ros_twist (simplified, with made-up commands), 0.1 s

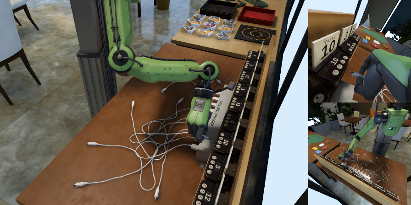R 391 -574 919, 12 -19 -98, -41 -90 12, 0, tips 18 35 105, 19 55 108, 7 45 63, -10 43 56. Base. Camera 267 -1116 1536, -5 76 -65, 100 7 1

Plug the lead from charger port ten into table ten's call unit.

twist: {linear: {x: 0.032, y: -0.017, z: -0.001}, angular: {x: 0.00, y: 0.00, z: 0.09}}
gripper: {position: 0.000}
thumb: {thumb_x: 0.000, thumb_y: 0.000, thumb_z: 0.000}
index: {index_x: 0.000, index_y: 0.000, index_z: 0.000}
middle: {middle_x: 0.000, middle_y: 0.000, middle_z: 0.000}
ring: {ring_x: 0.000, ring_y: 0.000, ring_z: 0.000}
cmd_vel: {linear: {x: 0.000, y: 0.000}, angular: {z: 0.00}}
